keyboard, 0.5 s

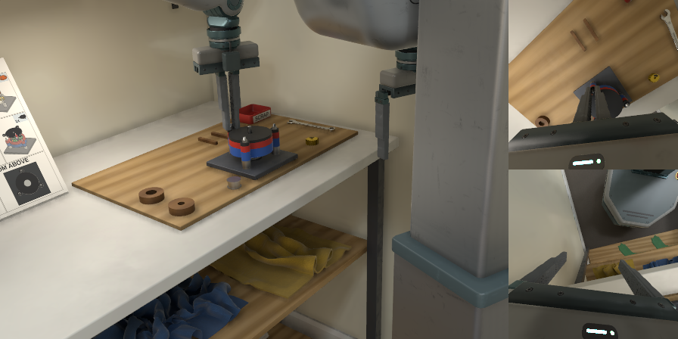R 295 454 1152, 0 100 0, -89 0 -45, 128. L -76 396 1200, -1 100 0, 94 1 35, 9. Base. Camera 486, -3 39 92, 100 7 0

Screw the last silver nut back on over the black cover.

L> e13 x9
